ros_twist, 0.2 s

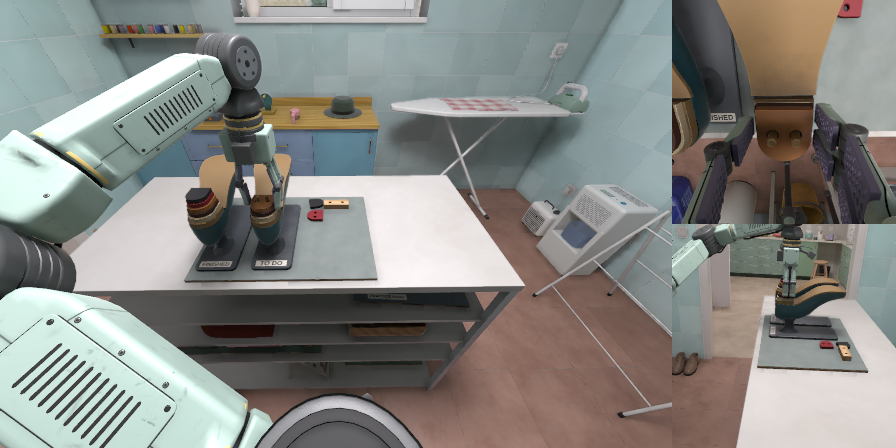R 668 173 1043, 0 0 -100, 2 -100 0, 57. Camera 240 2 1342, 75 2 -66, 2 -100 0

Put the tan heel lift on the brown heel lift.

twist: {linear: {x: 0.000, y: 0.000, z: 0.000}, angular: {x: 0.00, y: 0.00, z: 0.00}}
gripper: {position: 0.059}
